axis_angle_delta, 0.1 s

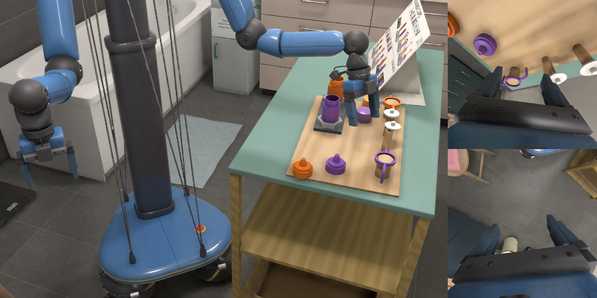R 481 -332 181, 0 0 -100, 0 100 0, 94. L 499 557 140, 35 6 -94, -17 99 0, 78. Base. Camera 1465 -259 886, -76 29 -58, 37 93 -2

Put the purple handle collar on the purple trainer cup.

right position: 0.0 0.0 0.0
left position: 5.1 -0.1 -0.8; rotation: 0.24 -0.73 0.64 1.3
base: 0.0 0.0 0.0
